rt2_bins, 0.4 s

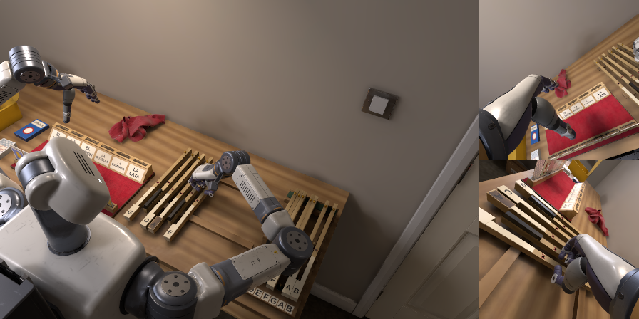R 533 -10 40, 0 2 -100, 0 100 2, 6, tips 17 32 107, 18 62 108, 7 44 74, -10 40 66, -21 39 59. L 420 343 330, 0 0 -100, -100 0 0, 96, tips 15 12 123, 21 -106 124, 4 -106 125, -13 -107 122, -28 -104 102. Base. Camera -186 -459 1031, 65 29 -70, 46 -89 6

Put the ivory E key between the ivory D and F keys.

0 128 127 121 128 128 128 240 128 128 128 128 128 128 128 128 128 128 128 128 128 128 128 128 128 128 128 128 128 0 128 128 128 128 128 128 128 128 128 128 128 128 128 128 128 128 128 128
